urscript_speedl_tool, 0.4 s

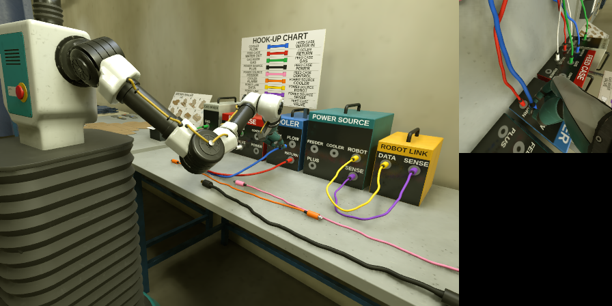R 208 255 998, 71 64 30, -60 32 73, 2, tips 15 36 124, 16 60 126, 7 45 62, -10 43 56, -22 42 50. Base. Camera 377, 1 28 96, 100 -3 0

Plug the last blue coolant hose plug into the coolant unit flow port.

speedl(in_tool([-0.039, 0.017, 0.041, -0.10, 0.02, -0.18]), a=5)
rq_move(255)
set_thumb([0.000, 0.000, 0.000])
set_index([0.000, 0.000, 0.000])
set_middle([0.000, 0.000, 0.000])
set_ring([0.000, 0.000, 0.000])
set_little([0.000, 0.000, 0.000])
set_base([0.000, 0.000, 0.000])
